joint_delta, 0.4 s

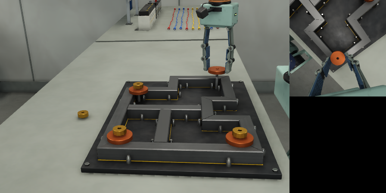R joints -5 13 -58 135 17 39 48, 240 -241 941, 0 0 -100, 91 -41 0, 55. Torso joints 349. Base. Camera 318 793 1251, 13 -92 -37, -99 -13 -5

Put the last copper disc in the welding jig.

R508508507503511493490490 B500500500
